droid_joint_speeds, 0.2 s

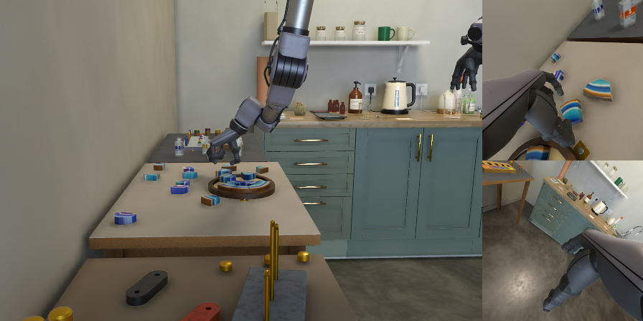R joints -32 43 136 16 -63 34, 344 -357 303, 0 0 -100, 100 0 0, 96, tips 15 -12 123, 26 105 124, 5 106 125, -16 106 122, -40 102 103. L joints -3 10 65 -31 -54 89, 373 453 37, -1 0 -100, -34 -94 0, 32, tips 15 -14 110, 24 -79 111, 5 -44 74, -11 -40 66, -27 -38 60. Torso joints 742. Base. Camera -1192 473 375, 98 -5 -20, -5 -100 0

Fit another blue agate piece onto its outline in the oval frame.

[0.00, 0.00, 0.00, 0.00, 0.00, 0.00, 0.00, 0.000, 0.000, 0.000, 0.000, 0.000, 0.000, 0.000, 0.000, 0.000, 0.000, 0.000, 0.000, 0.000, 0.000, 0.000, 0.01, 0.00, -0.01, 0.03, 0.00, -0.05, 0.67, 0.000, 0.000, 0.000, 0.000, 0.000, 0.000, 0.000, 0.000, 0.000, 0.000, 0.000, 0.000, 0.000, 0.000, 0.000, 0.000, 0.000, 0.000, 0.00]
